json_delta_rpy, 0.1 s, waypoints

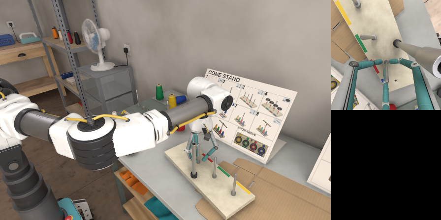R 553 -563 52, 2 4 -100, -43 90 3, 23, tips 0 -18 199, 16 9 199, -16 9 200. Base. Camera 73 -961 630, 55 67 -50, 75 -66 -6

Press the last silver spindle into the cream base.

{"arm": {"position": {"x": 0.1, "y": 0.1, "z": 33.7}, "rotation": {"roll": -0.7, "pitch": 0.5, "yaw": 0.0}, "thumb": {"thumb_x": 0.0, "thumb_y": -0.1, "thumb_z": 0.0}, "index": {"index_x": 0.0, "index_y": 0.2, "index_z": -0.1}, "middle": {"middle_x": -0.1, "middle_y": 0.2, "middle_z": -0.1}}, "base": {"forward": 0.1, "left": 0.5, "turn_left": 0.0}}
